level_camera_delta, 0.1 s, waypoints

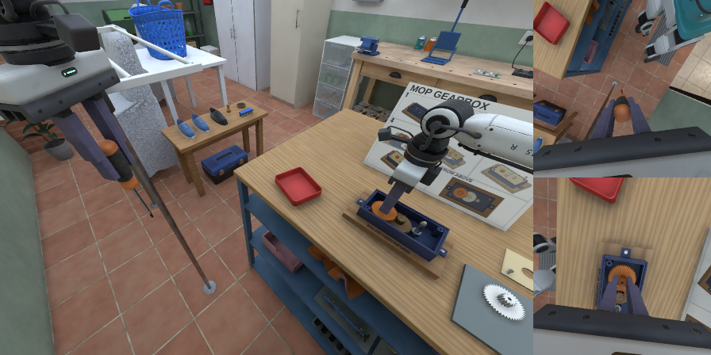R 330 445 342, 0 100 0, 72 0 69, 19. L -258 232 266, 0 100 0, -21 0 -98, 29. Camera 1370, 0 70 71, 100 0 0

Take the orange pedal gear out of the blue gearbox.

R500484500500501500481 L501500500500499500471
